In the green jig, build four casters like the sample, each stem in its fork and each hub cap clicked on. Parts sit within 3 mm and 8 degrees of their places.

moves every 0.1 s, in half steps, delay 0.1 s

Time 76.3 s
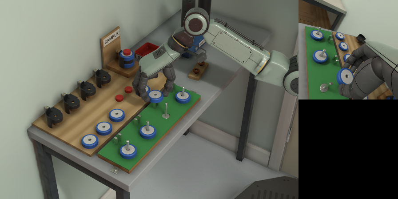C540 R503742546499600501403500475041t519525648i531585650m508586650r487549572e609717534

R528502485r500501497
R514502494
hold
R500500500r500502499
hold
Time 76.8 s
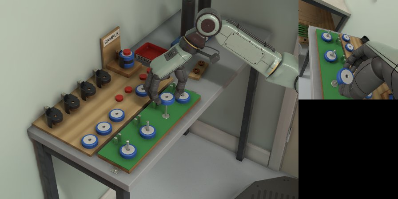C540 R508742543500600500403500474041t519525648i531585650m508586650r487550568e612717533

R500502500
R499508501
R497514500
R500516500
R500516500
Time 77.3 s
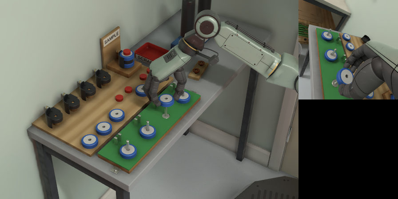C540 R508745543500600500403500474041t519525648i531585650m508586650r487552568e613717532

R500510500
hold
hold
hold
R500520500
R500540500t501514498i499493499m500493498
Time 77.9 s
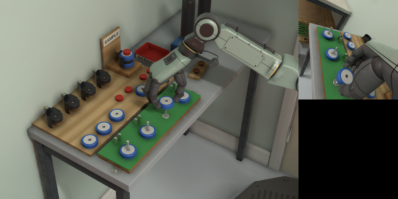C540 R508747543500600500403500474041t519525648i531585650m508586650r487552568e614717532

R500546500t500505499i500498499m500497499
R500540500t500499500i500501500m500501500
R500530500
R500518500i500501500m500501500
R500508500t500499500i500501500m500501500
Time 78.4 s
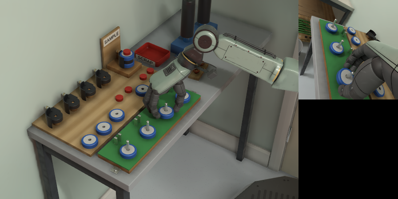C540 R508757543500600500403500474045t519523648i531587650m508587650r487552568e616717531

Rt500497500i500503500m500503500
Rt500494500i500507500m500507500r500498503
Rt500495500i499506500m500506500r500497507
Rt500498500m500503500r500497508
R500496500r500499507
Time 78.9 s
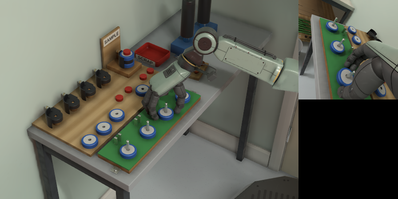C540 R508758543500600500403500474057t519518648i531594650m508594650r487549573e617717531

R500472500i500501500m500501500r500499505
R500442500
R494432500t500499500r500500502
R482434499501498499500
R450448495501496499500
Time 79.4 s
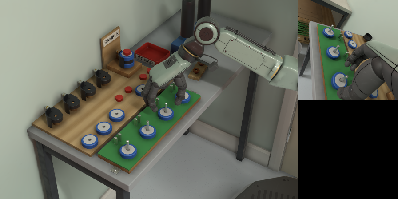C540 R507746543500600500403500474057t519518648i531594650m509595650r487548579e611717533

R419466493500494500500
R399482491501494501500
R392490490503494500500
R392494490501494501500
R392496490503494503500
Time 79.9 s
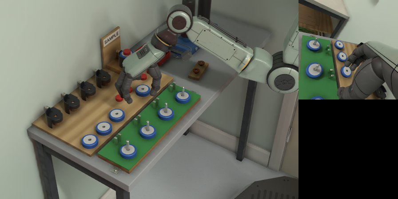C540 R482738541500600502405501469058t519517648i531594650m509595650r487549580e584713538

R391502488503494503500
R389504490502492504500
R391506491502492504500
R392508490503494503500
R401510489504496504500
